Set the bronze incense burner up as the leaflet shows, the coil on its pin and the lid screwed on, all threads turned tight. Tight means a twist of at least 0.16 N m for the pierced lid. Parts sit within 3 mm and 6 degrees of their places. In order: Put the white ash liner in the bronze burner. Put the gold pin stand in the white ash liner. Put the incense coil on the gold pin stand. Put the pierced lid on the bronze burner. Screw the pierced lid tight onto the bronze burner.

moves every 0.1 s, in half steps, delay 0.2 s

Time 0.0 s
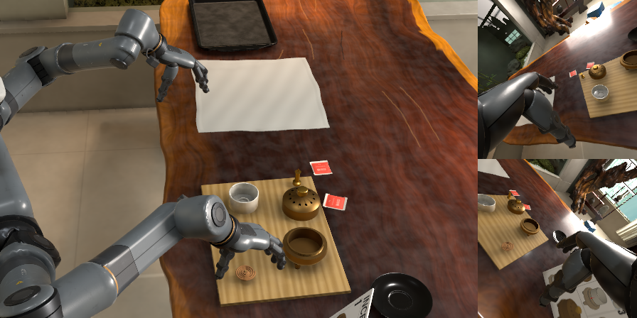C540 R512763481499600499588501548096t517487622i529606624m506607625r482607621e435703399 L472744605499600499412499453096t517513622i529394623m506393625r482393621e378741625

hold
B501500506
B502500520
L499500502 B504500538
R499500506 L498502505 B506500554
B507500562
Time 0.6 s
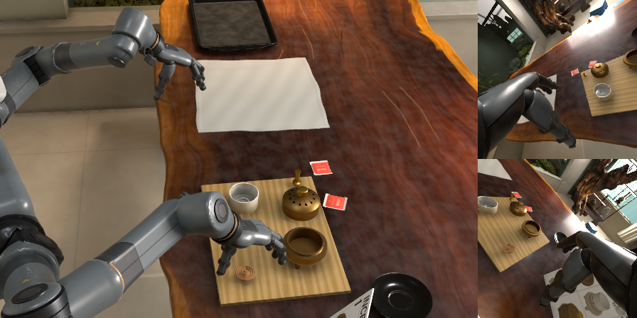C540 R513763489499600500585501552096t517487622i529606624m506607625r482607621e441703403 L467743610499600500415499448096t517513622i529394623m506393625r482393621e372741626

B507500562
B506500555
B504500542
B503500525
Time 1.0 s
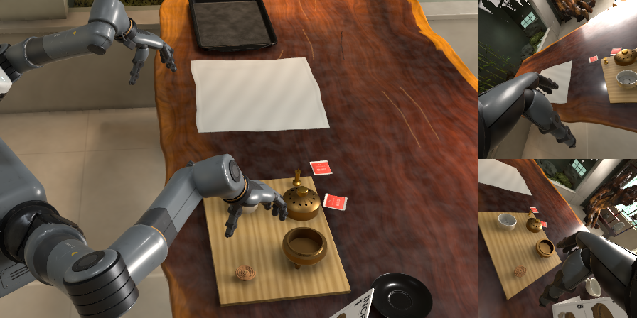C540 R514763519500600499574501567096t517487622i529606623m506607625r482607621e460703420 L446744629499600499426499433096t517513622i529394623m506393625r482393621e350741626

B504500506
R501500496 L503498497 B514500489
B529499476
R509504502 L512504504 B541499469
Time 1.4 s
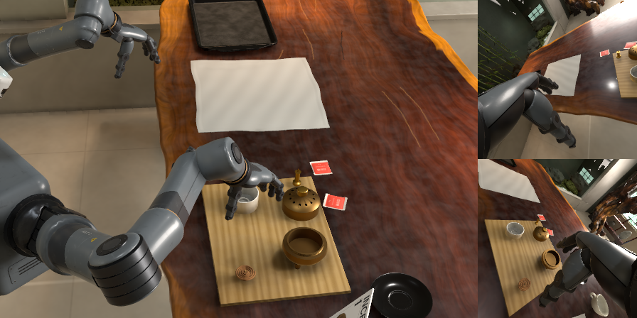C540 R515762525500600499572500570096t517487622i529606623m506607625r482607621e464703425 L443743633500600499428500431096t517513622i529394623m506393625r482393621e348741628

B545499469
B540499472
B529499479
R490494494 L488492490
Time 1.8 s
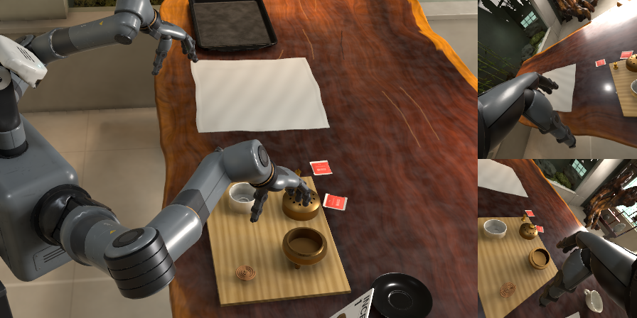C540 R532764524499600499578501563096t517487622i529606623m506607625r482607621e470703429 L471745639499600499422498438096t517513622i529394623m506393625r482393621e374741641

hold
hold
L496498502
hold
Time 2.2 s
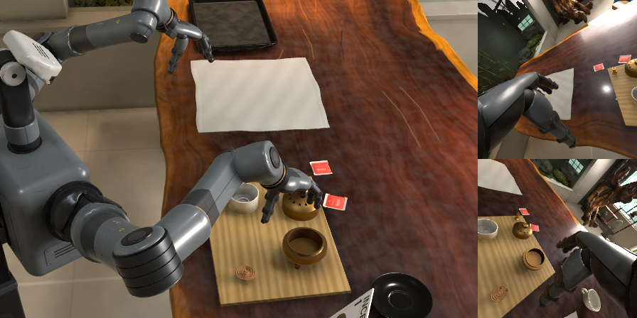C540 R533762523500600500579500562096t517487622i529606623m506607625r482607621e471703429 L473743638499600499421499439096t517513622i529394623m506393625r482393621e378741643

hold
hold
hold
hold
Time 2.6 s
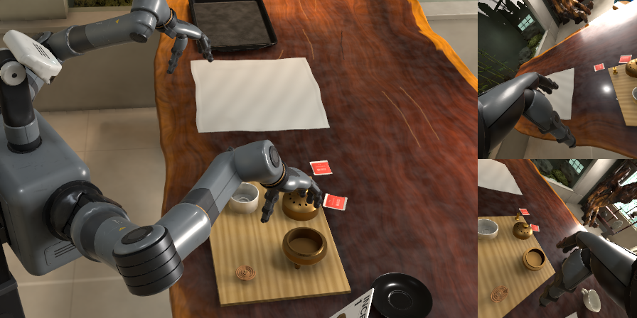C540 R534763524499600499579501562096t517487622i529606623m506607625r482607621e471703430 L474744639499600499421499439096t517513622i529394623m506393625r482393621e378741643

hold
hold
Rr500499500
Rr502480501
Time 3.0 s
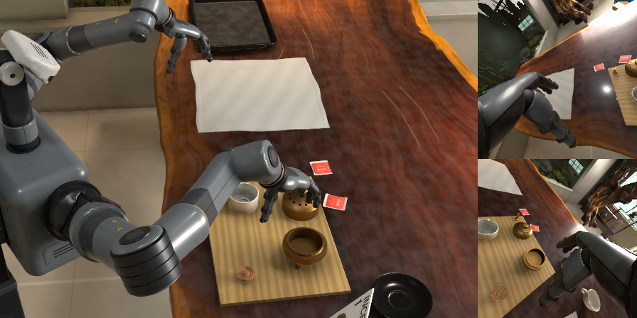C540 R534763524500600499579501562096t517487622i529606623m506607625r482607621e471703429 L474744639499600499421499439096t517513622i529394623m506393625r482393621e378741643

Rr504449488
Rr505438458
Rr503458448
Rr501485461
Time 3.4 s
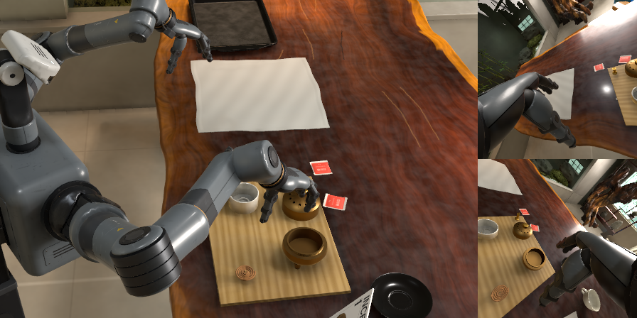C540 R533763524500600499579501562096t517487622i529606623m506607625r485568616e471703429 L474744639499600499421499439096t517513622i529394623m506393625r482393621e378741643

hold
Rr500500495
hold
R502500501
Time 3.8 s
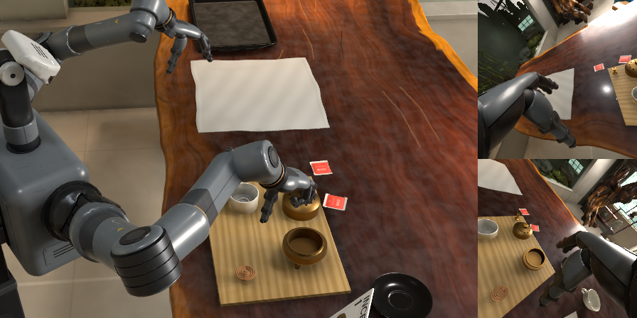C540 R533763524500600499579501562096t517487622i529606623m506607625r487540568e471703429 L474744639499600499421499439096t517513622i529394623m506393625r482393621e378741643

R504498505499496497500
R508496510500492493500
R511494516502488489500
R514494523502486485500
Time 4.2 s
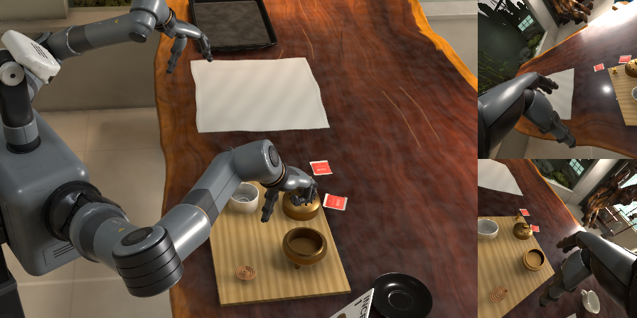C540 R535762525502600499577499564096t517487622i529606623m506607625r487540567e472704430 L474744639499600499421499439096t517513622i529394623m506393625r482393621e378741643

R518492528502482482500e523522500
R518490535501478479500e528528501
R518486542501474475500e530528505
R519486549502470471500
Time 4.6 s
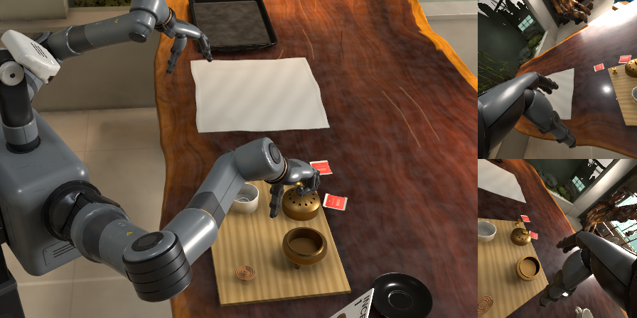C540 R539760531515599502566488574096t517487622i529606623m506607625r487540567e477708430 L474744639499600499421499439096t517513622i529394623m506393625r482393621e378741643

R515482559502466466500
R511484566500464462500
R506480574499462460500
R497478581500460455500e543534529
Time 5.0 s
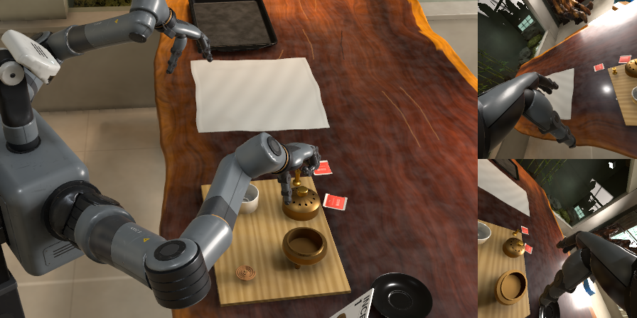C540 R543757544538592509540474588096t517487622i529606623m506607625r487540567e485715433 L474744639499600499421499439096t517513622i529394623m506393625r482393621e378741643

R487476589500456451500
R472472598501452446500
R460474602498450442500e546536547
R446474601497448437500e542530554
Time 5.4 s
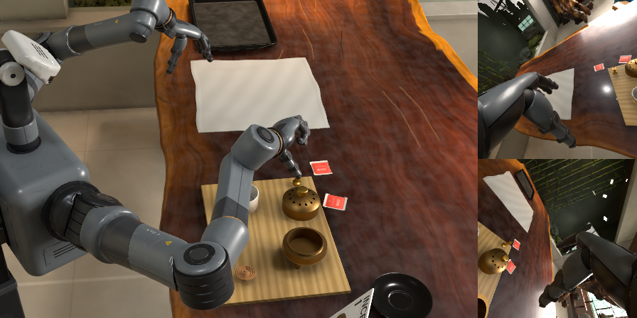C540 R541751565563573526498468595096t517487622i529606623m506607625r487540567e496724441 L474744639499600499421499439096t517513622i529394623m506393625r482393621e378741643

R435472596500446429500e535530553
R427474587498444421500e530532542
R425478571496440412500e522524537
R426490555494438404500e515522528
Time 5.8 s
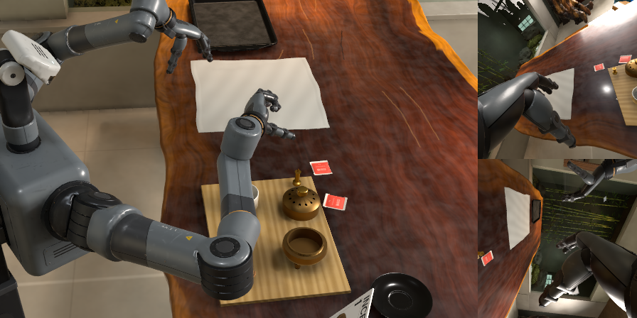C540 R529744585576541551452481586096t517487622i529606623m506607625r487540567e502729450 L474744639499600499421499439096t517513622i529394623m506393625r482393621e378741643

R426506539492438396500e511524524
R421522528491438393500
R415538520491438390500
R411544515494436385500e510524522
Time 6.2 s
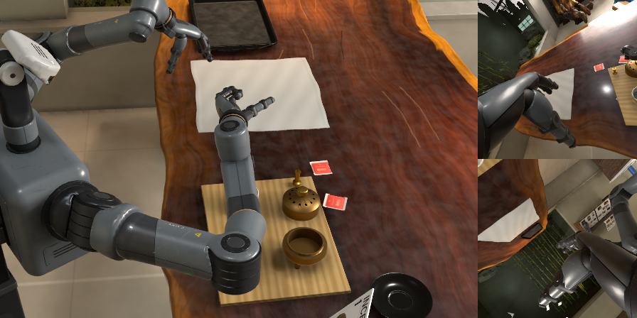C540 R508742598548486586425544549096t517487622i529606623m506607625r487540567e507735458 L474744639499600499421499439096t517513622i529394623m506393625r482393621e378741643

R410544512496432382500e511524531
R415546508499432381500e511518535
R427554504500432382500e511514540
R443562500499434384500e510514537
